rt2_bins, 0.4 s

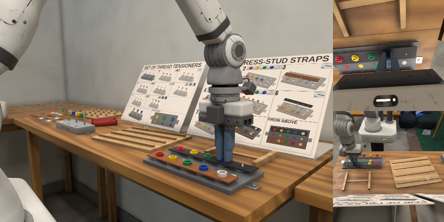R 523 -54 35, 1 0 -100, 6 -100 0, 10. Camera 65 -409 212, 63 77 -13, 77 -64 -2

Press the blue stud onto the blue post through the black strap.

0 128 128 140 128 128 128 255
